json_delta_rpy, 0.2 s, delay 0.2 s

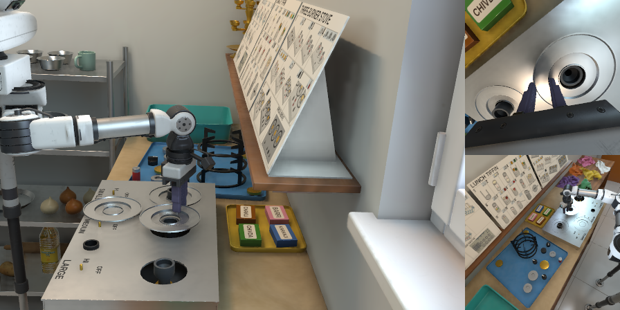R 707 -257 105, 1 0 -100, -34 -94 0, 26. Base. Camera 767 -1458 667, 5 94 -33, 100 -4 5

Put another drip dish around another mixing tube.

{"arm": {"position": {"x": 0.0, "y": 0.0, "z": -8.0}, "grip": 0.00}}
